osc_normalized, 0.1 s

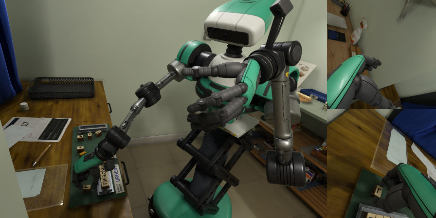R 661 -64 787, 0 1 -100, 85 -52 -1, 14, tips 15 26 124, 15 66 125, 6 44 74, -10 40 66, -21 39 60. L 569 236 1246, 72 -64 -26, -59 -77 25, 96, tips 15 12 123, 21 -106 124, 4 -106 125, -13 -107 122, -28 -104 102. Base. Camera 825 443 1364, -62 -65 -45, -76 64 12

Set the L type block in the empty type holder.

[0.000, 0.000, 0.000, 0.000, 0.000, 0.000, 0.83, 0.000, 0.007, 0.000, 0.000, -0.007, 0.000, 0.000, 0.000, 0.000, 0.000, 0.000, 0.000, 0.000, 0.000, 0.000, 0.000, 0.000, 0.000, 0.000, 0.000, 0.000, -1.00, 0.000, 0.000, 0.000, 0.000, 0.000, 0.000, 0.000, 0.000, 0.000, 0.000, 0.000, 0.000, 0.000, 0.000, 0.000, 0.000, 0.000, 0.000]
